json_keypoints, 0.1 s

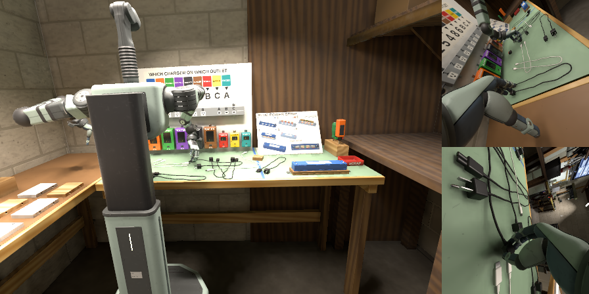R 383 -168 33, -19 27 -94, -83 -56 0, 16, tips 14 25 104, 20 54 105, 5 54 105, -8 35 48. L 333 381 174, 0 -1 -100, -43 90 -1, 81, tips 13 10 103, 18 -89 104, 3 -90 105, -11 -90 102. Base. Camera -905 -416 447, 97 6 -25, 4 -100 -5
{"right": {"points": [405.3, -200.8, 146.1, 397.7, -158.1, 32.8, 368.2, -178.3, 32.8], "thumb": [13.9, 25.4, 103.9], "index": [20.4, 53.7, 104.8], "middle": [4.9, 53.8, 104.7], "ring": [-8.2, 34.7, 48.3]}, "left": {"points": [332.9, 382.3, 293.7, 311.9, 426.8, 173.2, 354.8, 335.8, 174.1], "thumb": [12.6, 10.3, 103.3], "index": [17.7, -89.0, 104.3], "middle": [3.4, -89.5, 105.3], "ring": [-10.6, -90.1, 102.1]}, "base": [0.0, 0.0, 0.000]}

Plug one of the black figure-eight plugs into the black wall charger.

{"right": {"points": [413.9, -181.7, 151.2, 394.0, -146.2, 37.8, 379.1, -160.9, 37.8], "thumb": [12.5, 44.4, 97.4], "index": [18.6, 44.3, 101.7], "middle": [4.9, 44.3, 101.2], "ring": [-8.1, 35.2, 47.8]}, "left": {"points": [332.9, 382.6, 293.5, 311.9, 427.0, 173.0, 354.7, 336.0, 174.0]}, "base": [0.1, 0.1, 0.000]}
